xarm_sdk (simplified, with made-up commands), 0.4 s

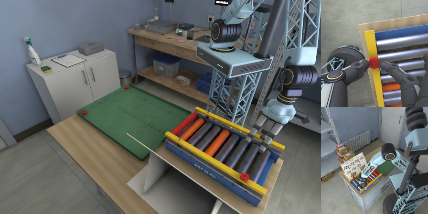R 212 575 134, 5 1 -100, 96 28 5, 22, tips 0 -24 175, 30 114 165, 0 21 178, -30 114 165. Base. Camera 860 931 715, -30 -74 -60, -93 38 0
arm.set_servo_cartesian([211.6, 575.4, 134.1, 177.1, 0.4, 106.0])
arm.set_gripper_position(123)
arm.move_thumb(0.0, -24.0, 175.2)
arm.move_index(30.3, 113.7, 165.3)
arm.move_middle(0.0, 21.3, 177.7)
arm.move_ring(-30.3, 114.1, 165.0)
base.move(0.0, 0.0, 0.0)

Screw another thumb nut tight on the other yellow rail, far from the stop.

arm.set_servo_cartesian([212.5, 575.7, 133.8, 176.5, 0.0, 69.8])
arm.set_gripper_position(39)
arm.move_thumb(0.0, -19.9, 174.1)
arm.move_index(30.3, 114.3, 165.2)
arm.move_middle(0.0, 15.3, 176.2)
arm.move_ring(-30.3, 114.3, 164.8)
base.move(-0.1, 0.1, 0.0)
